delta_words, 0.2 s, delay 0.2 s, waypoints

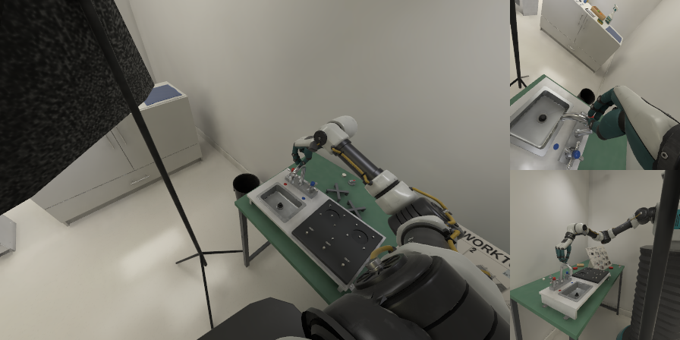R 178 525 585, -1 100 0, -66 0 75, 0, tips 16 41 122, 23 55 124, 6 56 124, -10 40 65, -21 39 59. Base. Head -30 44. Camera 1569, 0 70 72, 100 0 0

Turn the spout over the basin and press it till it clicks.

R left 2 down 1 near 1 tipaway 0 open 8t499494502i501503501m500503501r500500501l500500500 B500500500 E501500
